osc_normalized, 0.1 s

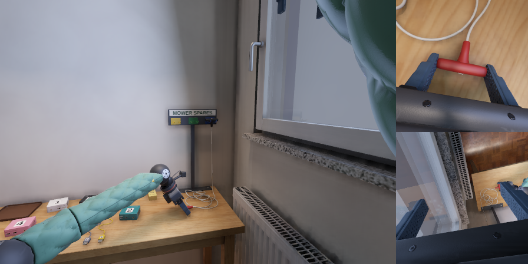R 618 -409 1532, 0 0 -100, 0 100 0, 110. L 976 -152 818, 9 -52 -85, -98 -17 0, 69. Camera 153 -22 1285, 96 -23 -14, -23 -97 0

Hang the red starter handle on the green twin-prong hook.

[0.000, 0.000, 0.000, 0.000, 0.000, 0.000, -1.00, 0.002, -0.002, 0.065, 0.008, -0.026, -0.014, -0.07]
